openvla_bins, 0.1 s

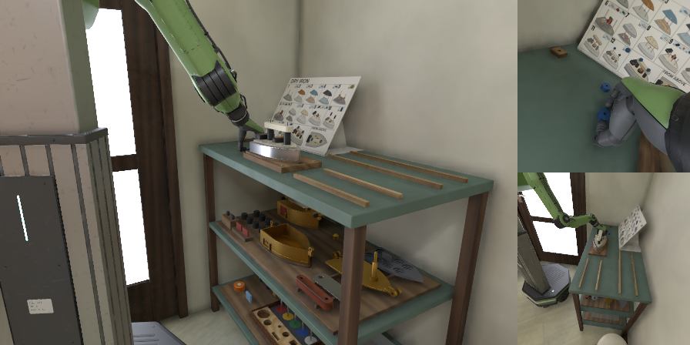R -33 -81 1261, -5 91 40, 77 -22 60, 20, tips 17 23 107, 17 71 108, 6 44 74, -10 40 66. Base. Camera 1050, -1 -97 -26

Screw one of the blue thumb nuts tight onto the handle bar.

128 129 128 128 127 128 52 128 128 128 128 128 128 128 128 128 128 128 128 128 128 128
